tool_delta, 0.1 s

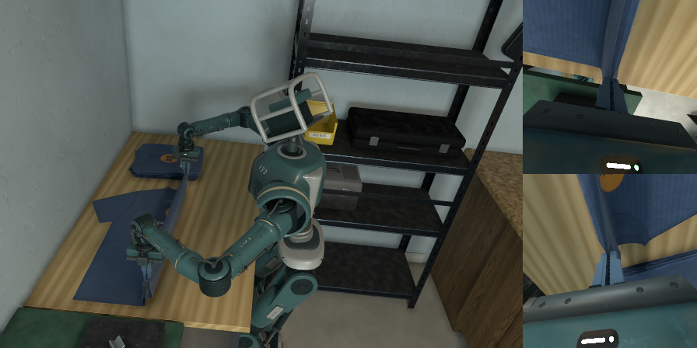R -237 1086 1603, 0 100 0, -100 0 6, 4. L -275 1083 984, 0 100 0, 100 0 -5, 3. Base. Camera 2025, 5 55 83, 100 -9 0

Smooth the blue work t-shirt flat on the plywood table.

R500492506500500500498 L500508506500500500497 B500500500
